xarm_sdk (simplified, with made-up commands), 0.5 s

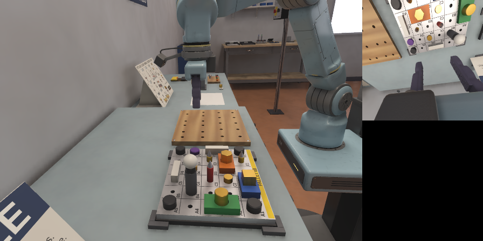R 517 298 208, 0 0 -100, -1 100 0, 52. Base. Camera 489 820 359, 13 -92 -38, -99 -12 -5
arm.set_servo_cartesian([516.7, 298.0, 207.5, 179.9, 0.2, -179.6])
arm.set_gripper_position(611)
base.move(0.0, 0.0, 0.0)

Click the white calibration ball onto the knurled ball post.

finish()
